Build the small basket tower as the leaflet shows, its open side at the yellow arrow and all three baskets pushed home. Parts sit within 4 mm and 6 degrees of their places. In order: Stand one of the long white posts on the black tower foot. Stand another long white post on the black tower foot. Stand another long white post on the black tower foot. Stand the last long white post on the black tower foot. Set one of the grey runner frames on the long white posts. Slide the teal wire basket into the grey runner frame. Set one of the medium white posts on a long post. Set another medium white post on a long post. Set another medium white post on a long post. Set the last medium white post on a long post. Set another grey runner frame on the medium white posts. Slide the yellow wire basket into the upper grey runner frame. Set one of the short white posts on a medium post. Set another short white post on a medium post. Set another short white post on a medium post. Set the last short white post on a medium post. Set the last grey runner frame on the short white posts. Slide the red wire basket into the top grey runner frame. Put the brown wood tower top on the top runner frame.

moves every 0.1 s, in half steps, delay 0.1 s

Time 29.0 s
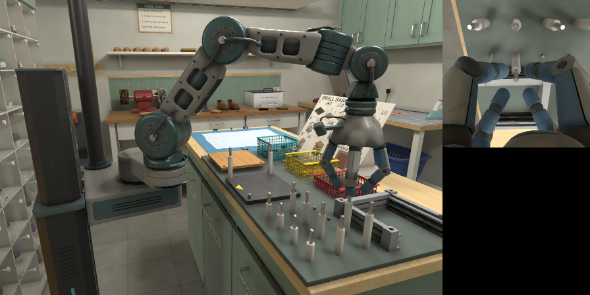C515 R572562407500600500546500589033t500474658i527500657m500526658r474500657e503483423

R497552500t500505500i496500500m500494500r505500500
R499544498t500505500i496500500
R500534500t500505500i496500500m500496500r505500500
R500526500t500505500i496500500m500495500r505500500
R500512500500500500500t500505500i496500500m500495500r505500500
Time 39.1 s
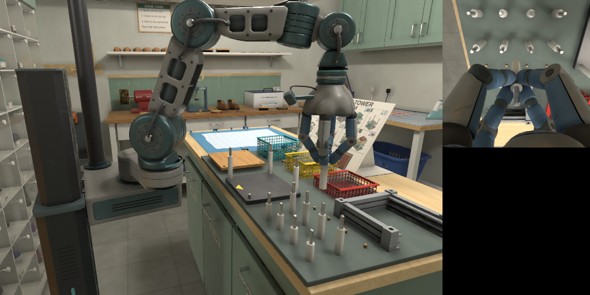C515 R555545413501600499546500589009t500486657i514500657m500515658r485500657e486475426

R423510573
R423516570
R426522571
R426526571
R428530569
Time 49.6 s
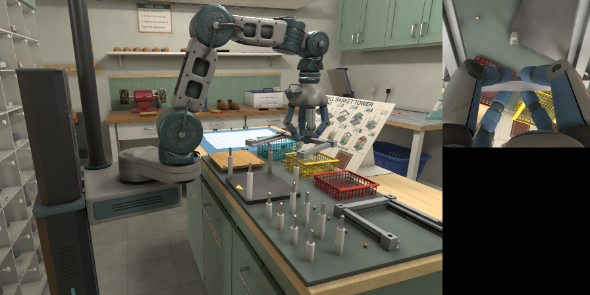C515 R560547468500600501507499600023t500480656i520500656m500522657r478500657e492473447

R461506537500538500500
R464508535500536503500
R467510532500532503500
R473512527498526501500
R478514521498520501500
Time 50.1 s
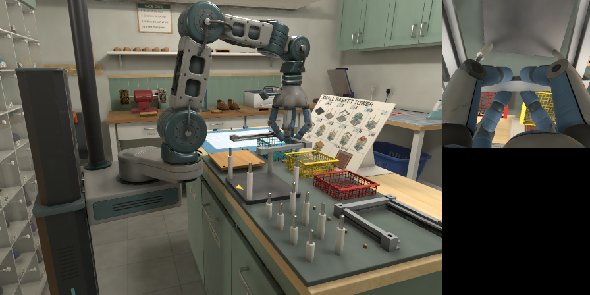C515 R551549477500600500539500592023t500480656i520500656m500522657r478500657e486471448

R487518513501512502500
R492520506501506502500
R497514503
hold
R500500500
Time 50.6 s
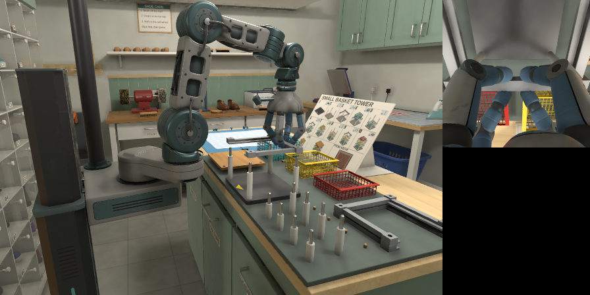C515 R548554480500600500547500589023t500480656i520500656m500522657r478500657e485471449

hold
hold
R499506498
R497512497501502502500
R497514497
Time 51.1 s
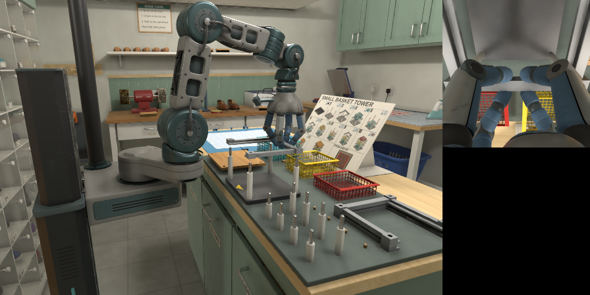C515 R548555479500600500547500589023t500480656i520500656m500522657r478500657e485471449

R500512497t500523487i466499477r536499476
R500510500
R500508500
R500508500
R500508500
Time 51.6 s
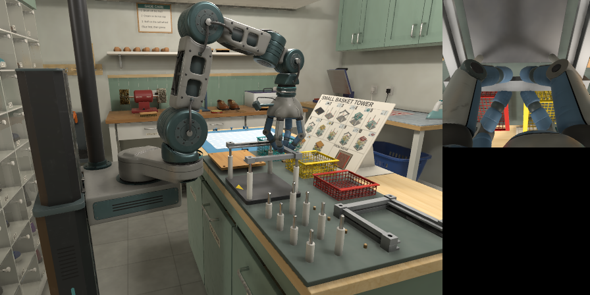C515 R548558479499600501547500588023t500480656i520500656m500522657r478500657e486471449

hold
hold
R500500500
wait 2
R500508500
R500516500
R500520500
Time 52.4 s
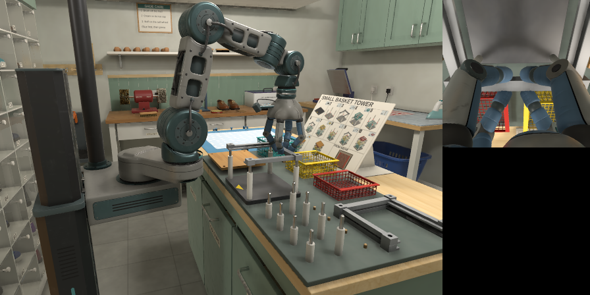C515 R548559479499600501547500588023t500480656i520500656m500522657r478500657e487471450

R500520500
R500518500
R500514500
hold
R500502500
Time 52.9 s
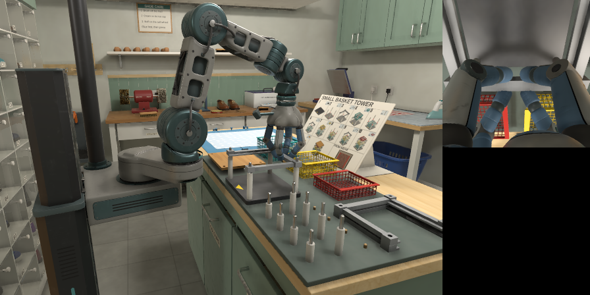C515 R548565479499600501547500588023t500480656i520500656m500522657r478500657e488471450

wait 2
Rt500517491i473499484m500473485r528499483
Rt500506498i490500496m500490496r510500496
R498498501t500499500i501500500m500501500r499500500
Rt500497500i503500500m500503500r497500500
R500500500t500495499i505500499m500505499r496500499
R500498500t500482500i518500500m500517500r483500500
R500482500t500469499i533500499m500533499r468500499
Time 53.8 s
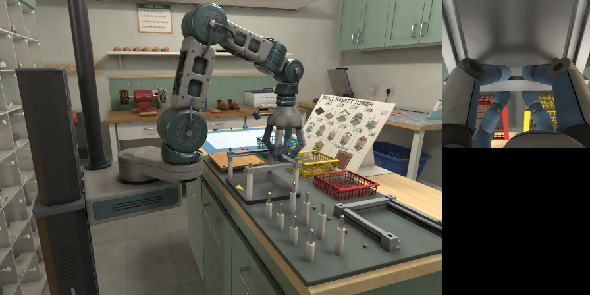C515 R548565479499600501547500588031t500476657i524500657m500526657r474500657e488471450

R500464500t500468500i535500500m500533500r466500500
R501446507t500478500i523500500m500522500r478500500
R503440523t500490501m500509500
R507458556500498500500
R514482587
